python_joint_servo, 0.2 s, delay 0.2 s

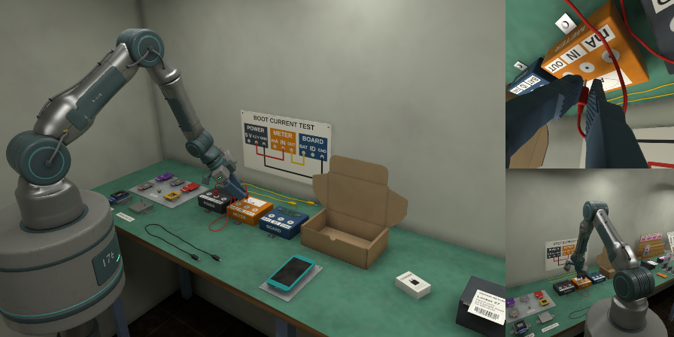R joints -51 50 110 -104 23 147, 489 409 948, 55 7 -83, -6 100 5, 10. Torso joints 334. Base. Camera 710 -890 1606, -13 91 -39, 99 11 -6
arm.servo_j([-0.883, 0.865, 1.919, -1.808, 0.402, 2.572])
arm.gripper.move(0.010)
torso.move(0.334)
base.move(0.000, 0.000, 0.000)

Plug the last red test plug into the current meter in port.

arm.servo_j([-0.883, 0.873, 1.922, -1.831, 0.404, 2.595])
arm.gripper.move(0.000)
